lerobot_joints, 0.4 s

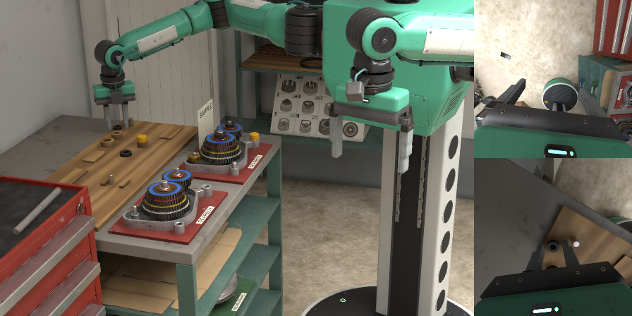R joints 94 114 -104 95 -93 79 -72, 267 -762 26, -1 -1 -100, -81 59 0, 37. L joints 115 34 -101 76 -71 98 -140, 675 236 307, 0 0 -100, 0 -100 0, 110. Torso joints 600. Base. Camera 1765 771 836, -74 -55 -40, -58 81 -3
{"right_j1.pos": 93.7, "right_j2.pos": 113.8, "right_j3.pos": -104.3, "right_j4.pos": 94.8, "right_j5.pos": -93.1, "right_j6.pos": 79.4, "right_j7.pos": -72.5, "right_grip.pos": 34, "left_j1.pos": 114.7, "left_j2.pos": 34.4, "left_j3.pos": -101.2, "left_j4.pos": 75.6, "left_j5.pos": -71.2, "left_j6.pos": 98.0, "left_j7.pos": -139.5, "left_grip.pos": 100, "t1.pos": 599.9, "forward.pos": 0.0, "left.pos": 0.0, "turn_left.pos": 0.0}

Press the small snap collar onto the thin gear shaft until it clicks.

{"right_j1.pos": 93.7, "right_j2.pos": 113.7, "right_j3.pos": -104.4, "right_j4.pos": 94.7, "right_j5.pos": -93.0, "right_j6.pos": 79.2, "right_j7.pos": -72.5, "right_grip.pos": 0, "left_j1.pos": 114.7, "left_j2.pos": 34.4, "left_j3.pos": -101.2, "left_j4.pos": 75.6, "left_j5.pos": -71.2, "left_j6.pos": 98.0, "left_j7.pos": -139.5, "left_grip.pos": 100, "t1.pos": 599.9, "forward.pos": -0.1, "left.pos": -0.1, "turn_left.pos": 0.0}
